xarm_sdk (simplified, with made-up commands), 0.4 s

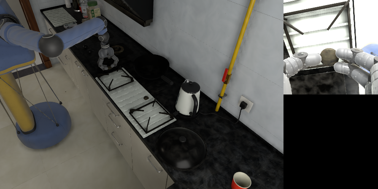R 639 -537 134, 2 -2 -100, -99 15 -2, 25, tips 0 -29 159, 15 18 160, -15 17 160. Base. Camera 208 -1867 1114, 35 65 -68, 88 -48 -1
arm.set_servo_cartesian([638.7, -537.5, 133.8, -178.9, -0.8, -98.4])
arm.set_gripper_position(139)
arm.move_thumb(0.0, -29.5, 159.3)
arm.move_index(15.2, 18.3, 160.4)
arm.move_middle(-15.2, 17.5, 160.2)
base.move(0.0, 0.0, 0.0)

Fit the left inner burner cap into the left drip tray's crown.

arm.set_servo_cartesian([663.7, -436.1, 136.3, -178.8, -0.4, -104.7])
arm.set_gripper_position(55)
arm.move_thumb(0.0, -24.7, 156.8)
arm.move_index(15.2, 14.4, 158.5)
arm.move_middle(-15.2, 14.7, 158.3)
